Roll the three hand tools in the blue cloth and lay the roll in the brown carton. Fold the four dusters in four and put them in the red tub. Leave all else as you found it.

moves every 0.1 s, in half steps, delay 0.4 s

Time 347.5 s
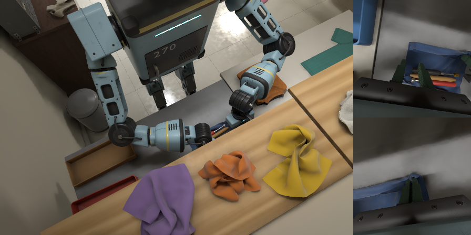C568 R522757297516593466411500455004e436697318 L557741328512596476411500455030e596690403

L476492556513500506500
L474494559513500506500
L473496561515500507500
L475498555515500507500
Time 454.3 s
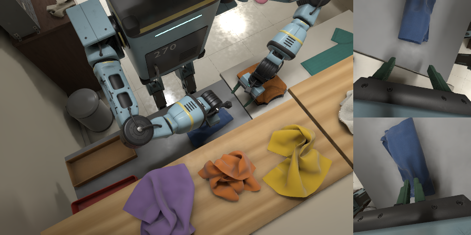C568 R521743342501600501545500411010e455664304 L563744370466592483441493581080e621653432

R446502471504500493500
R448502472502500494500
R451502474502500494500
R470502483503500497500
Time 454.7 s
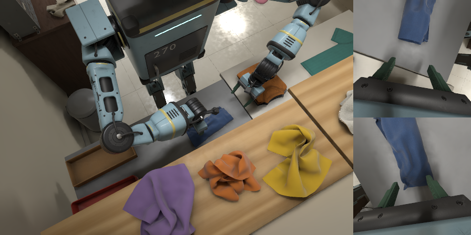C568 R508744336507600504545500411075e440662300 L563744370466592483441493581080e620653432

hold
hold
R502500501
R499500502500502500496 L499500502501498498496
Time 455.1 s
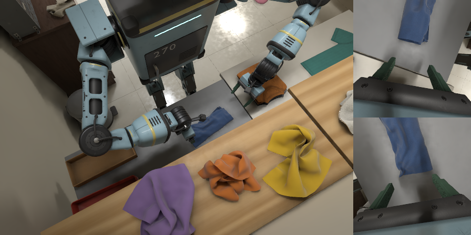C568 R497744329512599506545500411095e423661298 L563744370466592483441493581080e620653432

R499500504500514500500e503498500 L492500501503486497500
R499500510499528502496 L483500501505476497500
R501500511499534502500 L482500503507472495496
R501502511499534502496 L482502503507470495500
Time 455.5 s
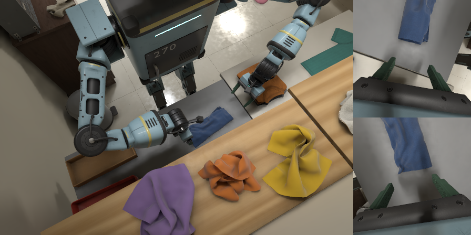C568 R496744329512599507545500411095e422661299 L563744370466592483441493581080e620653432

R501502511499534502500 L482502500507470495496
R501502511500534500496 L483502501507470495500
R499502510500534500500 L483500501507470495496
R499502510499534502496 L482502503507470495500
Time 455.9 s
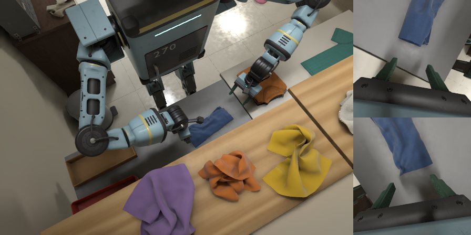C568 R495744330513599504529500404087e422662299 L560744370471594482430492571072e620654431

R499502510499532502500 L482502500507472495496
R499502510499532502496e507512504 L483502501507472495500
R501502511500534500500e509512505 L484502500507470495496
R501502511500534500496 L484504500507470495500
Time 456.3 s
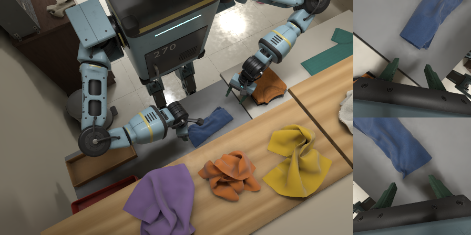C568 R495745333512599500503500400079e422666300 L556745371479596481415492552064e619658428

R501504511500534500500 L483504499505470497496
R501504511498534499496 L483502499503470497500e491518477
R499504510498534499500 L483504499501470498496e490518478
R501506511500532497496 L484506497500470497500
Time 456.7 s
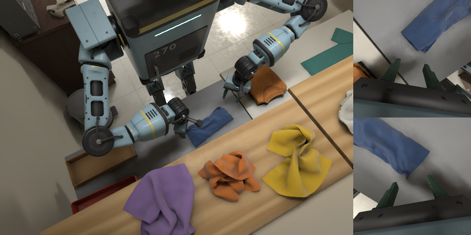C568 R495745335511599496477499403071e424669301 L552745371487597482405493531056e617663423

R502506510498532496500 L484506497501470496496
R501508511497534497496 L484506497503470497500
R501508511498534499500 L485506496501470498496
R501508508500534497496e505518509 L484508497500470497500
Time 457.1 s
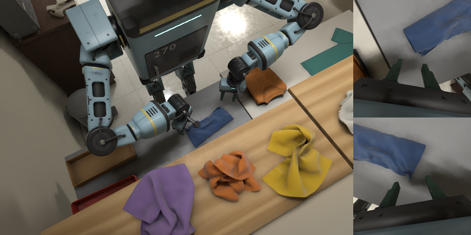C568 R496746337510599493455499411063e425674303 L549746371492598482401494511048e615667418

R501508508498534496500e505518509 L484510497501468496496
R501508511497532497496e507522514 L484508497501470496500
R501510511498532499500e507524514 L484510497501470498500
R501508508500530497496e505520512 L485508496501472498500
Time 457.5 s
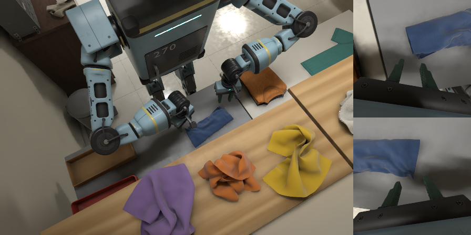C568 R496747340510599490434499425055e426679305 L545747370498598482401496488040e611673414

R500506506498520499500 L491506498501482498500
R502500501498506499496
R500500500500500500500
R499500502500500500496
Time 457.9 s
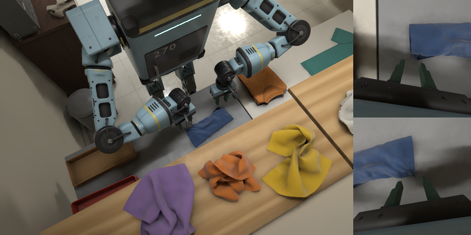C568 R496749342509599486415500447047e427684308 L541749369505599484408499462036e607679410

hold
hold
R503508500 L498508499498500499496
R503516500498498499500 L495516496496500499500
